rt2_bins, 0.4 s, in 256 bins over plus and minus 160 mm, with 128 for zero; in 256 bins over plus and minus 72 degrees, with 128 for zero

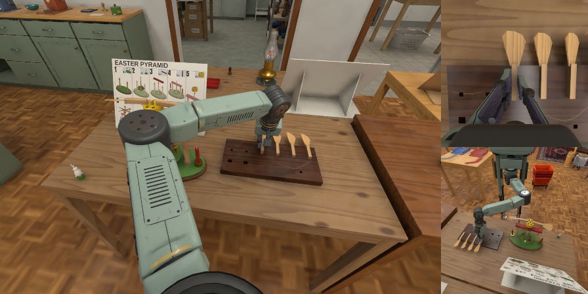R 802 -235 58, 33 -9 -94, -26 -97 0, 11. Base. Camera 238 -8 592, 72 -7 -69, -10 -99 0

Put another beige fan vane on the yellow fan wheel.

0 128 133 153 129 130 160 254 128 128 128
